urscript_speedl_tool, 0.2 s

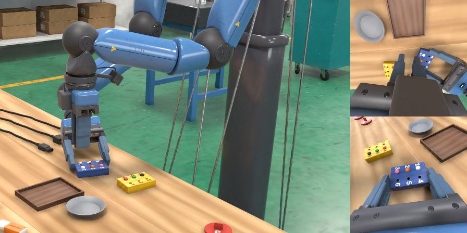R -176 558 1232, 33 50 -80, -93 0 -38, 74. L -182 466 1143, 0 100 0, -46 0 89, 19. Camera 579, 2 33 94, 100 -5 0

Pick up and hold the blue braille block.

speedl(in_tool([0.016, 0.006, -0.009, 0.00, 0.00, 0.00]), a=5) # right
rq_move(86) # right
speedl(in_tool([0.000, 0.000, 0.000, 0.00, 0.00, 0.00]), a=5) # left
rq_move(204) # left
